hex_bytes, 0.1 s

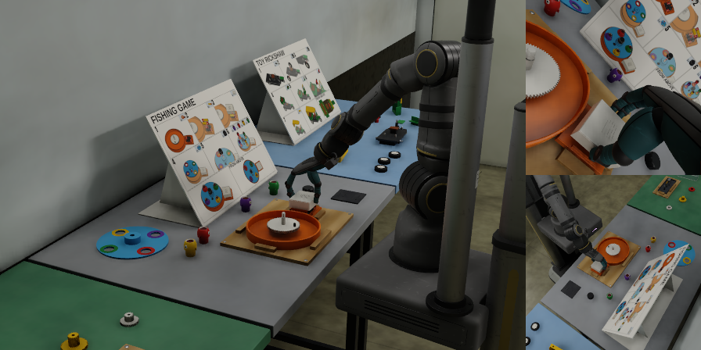R 102 706 1665, 2 100 -1, -89 2 46, 49, tips 12 8 104, 20 70 105, 5 70 105. Base. Camera 761, 0 36 93, 100 0 0

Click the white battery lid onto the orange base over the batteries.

80080581E824800805932800800800800800800800800800800800800
